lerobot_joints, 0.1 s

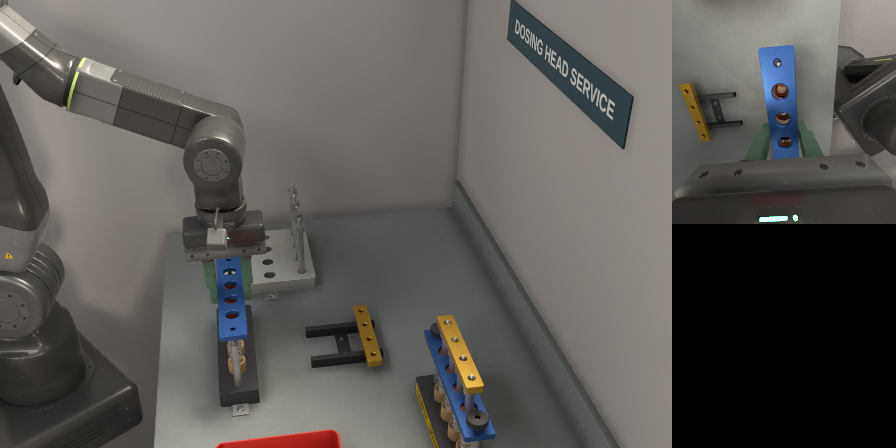R joints 41 9 103 0 67 -97, 269 -269 128, 1 0 -100, -83 56 0, 37. Torso joints 383. Camera -255 -1082 809, 58 64 -51, 73 -68 -2
{"j1.pos": 41.4, "j2.pos": 9.3, "j3.pos": 103.1, "j4.pos": 0.5, "j5.pos": 67.4, "j6.pos": -97.4, "grip.pos": 34, "t1.pos": 382.8}

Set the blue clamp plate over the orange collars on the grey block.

{"j1.pos": 41.4, "j2.pos": 10.0, "j3.pos": 104.2, "j4.pos": 0.5, "j5.pos": 65.6, "j6.pos": -97.4, "grip.pos": 25, "t1.pos": 382.8}
